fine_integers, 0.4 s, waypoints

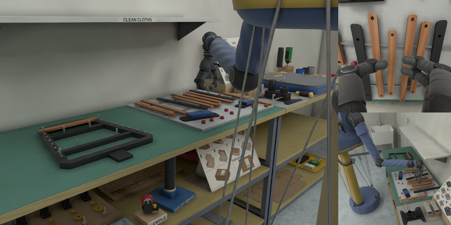R 407 -867 841, 0 1 -100, 50 87 1, 30, tips 0 -27 159, 15 26 160, -15 26 160. Base. Camera 83 763 1199, 30 -91 -28, -95 -32 0
40693,-86731,84125,8119,30333,159,3018,0,-2705,15880,1517,2563,15979,-1517,2565,15991,0,0,0

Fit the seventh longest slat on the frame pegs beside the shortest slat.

40124,-87475,84207,7856,30399,4,3046,0,-2780,15873,1517,2574,15971,-1517,2577,15983,0,-1,2
